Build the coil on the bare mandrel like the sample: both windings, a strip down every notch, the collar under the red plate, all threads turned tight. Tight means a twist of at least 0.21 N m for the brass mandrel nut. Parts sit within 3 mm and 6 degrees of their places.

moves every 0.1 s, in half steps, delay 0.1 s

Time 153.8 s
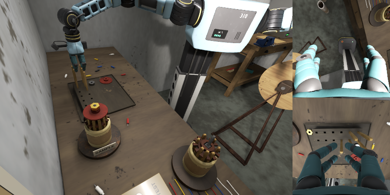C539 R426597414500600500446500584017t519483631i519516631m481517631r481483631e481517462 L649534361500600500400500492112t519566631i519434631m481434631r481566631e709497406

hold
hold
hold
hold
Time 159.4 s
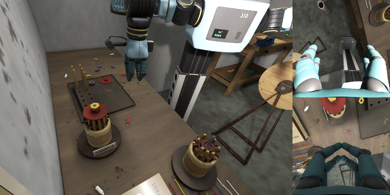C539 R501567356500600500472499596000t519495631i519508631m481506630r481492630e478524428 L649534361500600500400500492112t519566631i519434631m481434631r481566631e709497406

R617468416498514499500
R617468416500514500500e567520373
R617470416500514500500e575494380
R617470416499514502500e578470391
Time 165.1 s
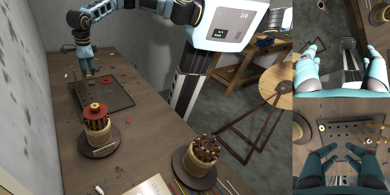C539 R439595404501600500450501587018t519483631i519517631m481517631r481483631e482519464 L649534361500600500400500492112t519566631i519434631m481434631r481566631e709497406

R435518554500492503500
R461510533
hold
hold
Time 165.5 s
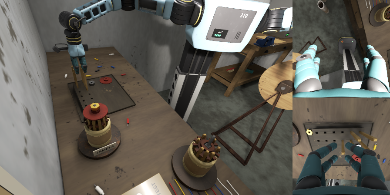C539 R427599413500600500446500584018t519483631i519517631m481517631r481483631e481521463 L649534361500600500400500492112t519566631i519434631m481434631r481566631e709498406

R500498503500500500500
hold
hold
hold
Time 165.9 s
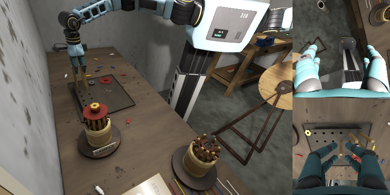C539 R426599414500600500446500584018t519483631i519517631m481517631r481483631e481521463 L649534361500600500400500492112t519566631i519434631m481434631r481566631e709498406

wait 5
R504498501
hold
hold
hold
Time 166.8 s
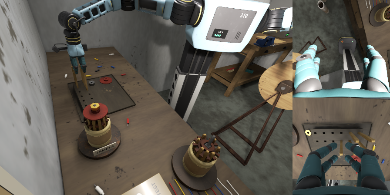C539 R427599413500600500446500584018t519483631i519517631m481517631r481483631e481521463 L649534361500600500400500492112t519566631i519434631m481434631r481566631e709498406

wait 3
R502508501
R502518501e498512496
R502526501
R502528501
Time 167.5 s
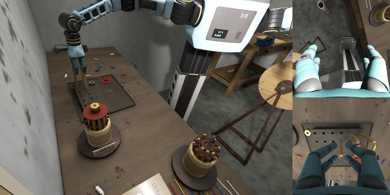C539 R427601413500600500446500584018t519483631i519517631m481517631r481483631e481521463 L649534361500600500400500492112t519566631i519434631m481434631r481566631e709498406

hold
hold
hold
hold
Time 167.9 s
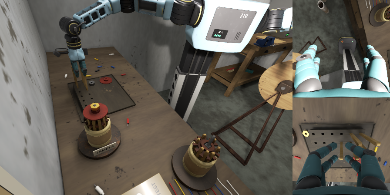C539 R427604413500600500446500584018t519483631i519517631m481517631r481483631e480523462 L649534361500600500400500492112t519566631i519434631m481434631r481566631e709498406

Rt500506500i500495500m500495500r500506500
R500500503
Rt500506500i500495500m500495500r500506500
Rt500506500i500495500m500495500r500506500
Rt500506500i500495500m500498500r500504500
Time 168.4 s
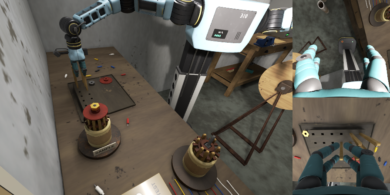C539 R426604413500600500446500584007t519489631i519513631m481512631r481488632e480523462 L649534361500600500400500492112t519566631i519434631m481434631r481566631e709498406

Rt500506500i500495500m500500499r500501499
R503496503i500495500m500500499
R502490501t500502499i500498499m500497499r500505498
R502478501t500505497i500493496m500491497r500511496
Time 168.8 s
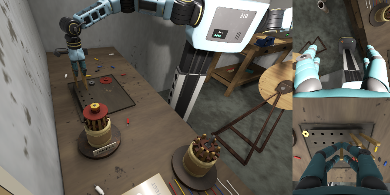C539 R427604413500600500446500584000t519495632i519508632m481513631r481489632e480523462 L649534361500600500400500492112t519566631i519434631m481434631r481566631e709498406

R502466501t500503498i500495497m500493498r500508497
R503458503r500507498
R503468503
R503480503
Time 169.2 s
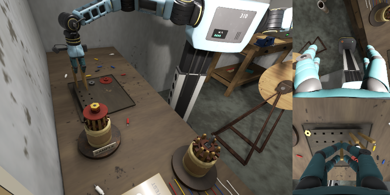C539 R426599413500600500446500584000t519495631i519508631m481513631r481490631e481521463 L649534361500600500400500492112t519566631i519434631m481434631r481566631e709498406

hold
hold
hold
hold
hold
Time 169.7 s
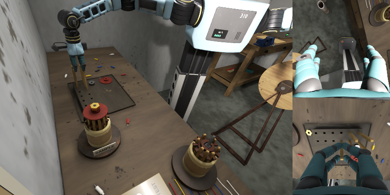C539 R427597413500600500446500584000t519495631i519508631m481513631r481490632e481521463 L649534361500600500400500492112t519566631i519434631m481434631r481566631e709498406

Rt500502499i500496499
hold
Ri500496498
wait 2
R502476501
R507454498i500497499
R528438482
R557434462e508486518
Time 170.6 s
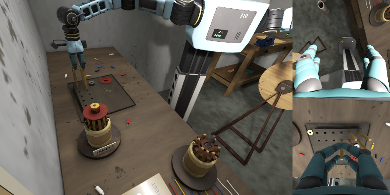C539 R427593413500600500446500584000t519495631i519508631m481513631r481490632e481520464 L649534361500600500400500492112t519566631i519434631m481434631r481566631e709498406

R583442440500506500500e507488514
R601450426500512500500e503490505
R610458418500516500500e498492493
R616462415500516500500e493496481
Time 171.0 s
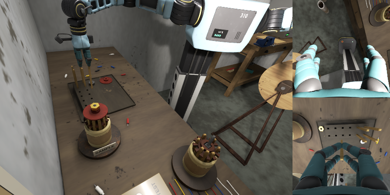C539 R440584403499600500449500586000t519495631i519508631m481513631r481490632e482517466 L649534361500600500400500492112t519566631i519434631m481434631r481566631e709498406

R617466413501516498500
R617468413500514497500
R619468415500514497500
R619468415498512499500
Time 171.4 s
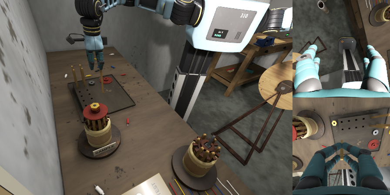C539 R458579389499600500457499590000t519495631i519508631m481513631r481490632e481517463 L649534361500600500400500492112t519566631i519434631m481434631r481566631e709497406

R620468413498512499500
R617468413498512499500
R617468413498514499500
R616468415498514499500
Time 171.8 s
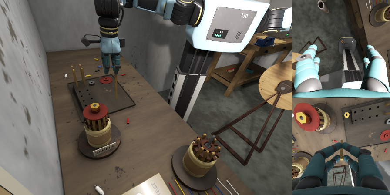C539 R477574374499600500463499593000t519495631i519508631m481513631r481490632e479518453 L649534361500600500400500492112t519566631i519434631m481434631r481566631e709497406

R617468416498514499500
R617468416500512500500
R619468415500512500500
R619468415500512500500
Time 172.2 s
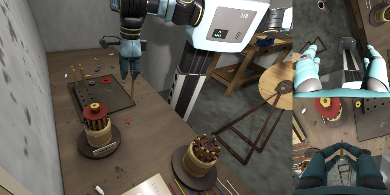C539 R496569360499600500470499595000t519495631i519508631m481513631r481490632e477522436 L649534361500600500400500492112t519566631i519434631m481434631r481566631e709497406

R617468413498514499500
R617468416498514499500e543518373
R617468416498514499500e555510378
R617468416498512499500e566504380
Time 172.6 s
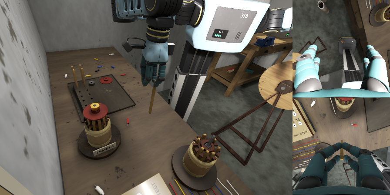C539 R515564346499600501478499597000t519495631i519508631m481513631r481490632e482527415 L649534361500600500400500492112t519566631i519434631m481434631r481566631e709497406

R617468416498512499500e578500382
R617470416500514500500e587486387
R619472415499516502500e596474398 Le500504500
R616472415497518500500
